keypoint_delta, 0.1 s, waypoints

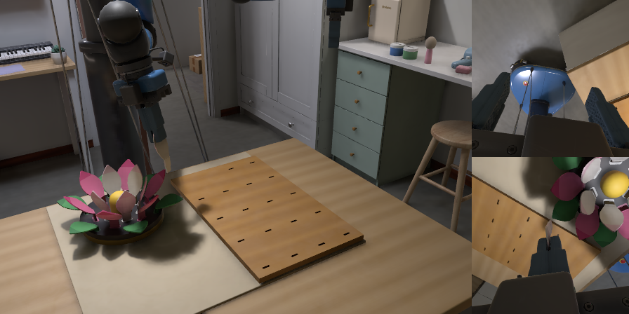R -168 369 835, 21 97 -9, -90 23 37, 3. L 270 301 1320, 0 100 0, -19 0 -98, 94. Base. Camera 581, -1 45 89, 100 3 0

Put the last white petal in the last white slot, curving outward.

R401506505509499519497501505 L500500500 B500500500
